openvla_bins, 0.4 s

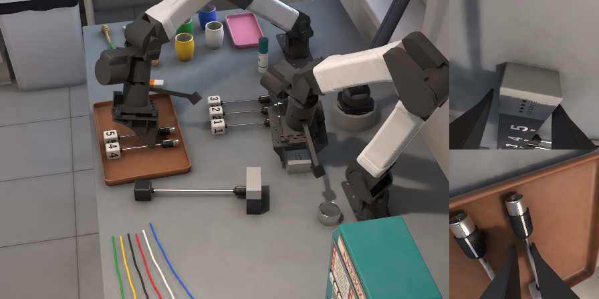R -164 -17 1693, -11 93 34, 20 36 -91, 18. L 160 14 1645, -2 41 91, -99 9 -6, 67. Camera 1115, -2 -75 -66

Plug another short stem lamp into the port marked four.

125 130 126 124 126 129 0 127 128 128 128 127 128 135
